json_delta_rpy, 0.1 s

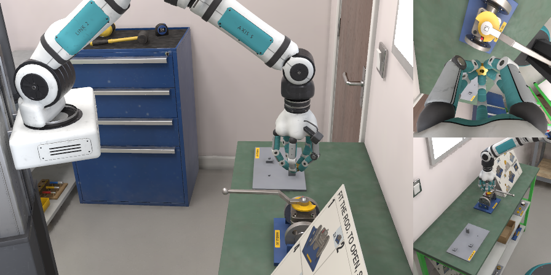R 628 -220 1043, 0 0 -100, -64 77 0, 17, tips 0 -17 146, 17 -5 146, 10 13 146, -9 12 145, -16 -5 146. Camera 198 -1186 1640, 19 88 -44, 97 -24 -5

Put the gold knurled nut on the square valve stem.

{"arm": {"position": {"x": -1.0, "y": -14.8, "z": 0.6}, "rotation": {"roll": 0.1, "pitch": 0.0, "yaw": 2.4}, "grip": 0.01}}
